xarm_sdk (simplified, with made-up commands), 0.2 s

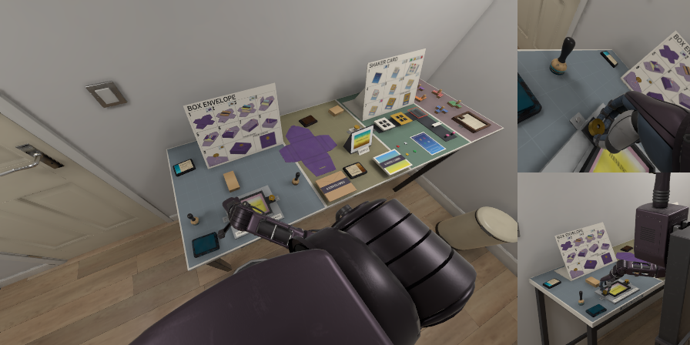R 372 -53 39, 0 -1 -100, 100 9 0, 16, tips 9 25 104, 19 56 105, 5 52 104, -9 36 47, -18 35 43. Base. Head -29 57. Camera 111 -38 712, 47 -26 -84, -48 -88 0
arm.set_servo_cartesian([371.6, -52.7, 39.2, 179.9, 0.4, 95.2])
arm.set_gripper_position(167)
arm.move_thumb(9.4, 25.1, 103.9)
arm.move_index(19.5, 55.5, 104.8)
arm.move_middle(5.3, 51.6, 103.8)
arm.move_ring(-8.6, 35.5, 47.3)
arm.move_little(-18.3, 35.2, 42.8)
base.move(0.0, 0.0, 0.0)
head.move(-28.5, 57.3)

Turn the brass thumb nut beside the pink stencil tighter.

arm.set_servo_cartesian([370.7, -48.4, 39.4, 180.2, 0.1, 82.5])
arm.set_gripper_position(9)
arm.move_thumb(20.4, 40.9, 98.9)
arm.move_index(18.0, 45.5, 101.9)
arm.move_middle(5.3, 48.6, 102.6)
arm.move_ring(-8.9, 35.3, 46.9)
arm.move_little(-17.8, 34.5, 42.6)
base.move(-0.1, -0.1, 0.0)
